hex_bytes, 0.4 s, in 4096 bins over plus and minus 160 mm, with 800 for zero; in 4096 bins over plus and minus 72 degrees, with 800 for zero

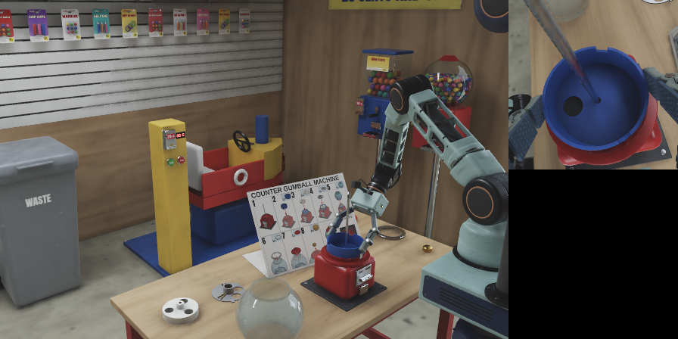R 289 701 1399, -53 73 -44, -64 0 77, 118. Base. Camera 1604, 0 31 95, 100 0 0

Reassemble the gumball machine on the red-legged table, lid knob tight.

7EC800813804806805340800800800
